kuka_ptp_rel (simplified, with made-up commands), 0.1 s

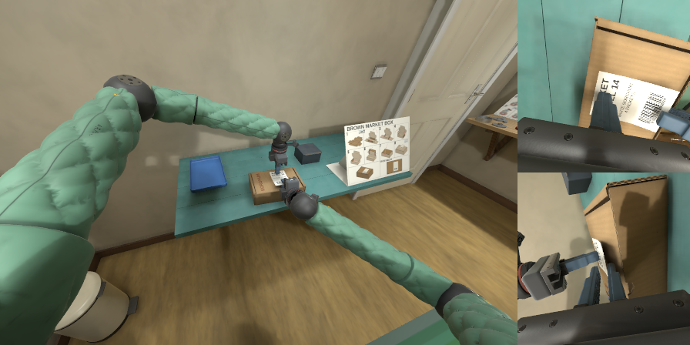R joints 31 37 -53 128 -6 -64 146, 719 -58 93, 90 25 -34, -33 -10 -94, 13. L joints 101 18 -116 90 100 -68 -6, 808 -31 86, 0 0 -100, -96 -28 0, 0. Torso joints 625. Base. Head 4 39. Camera 146 11 616, 77 6 -63, 8 -100 0

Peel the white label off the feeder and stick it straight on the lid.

R: PTP_REL {A1 -0.06, A2 0.03, A3 0.04, A4 0.16, A5 0.00, A6 -0.11, A7 -0.03}
L: GRIP(0.1)
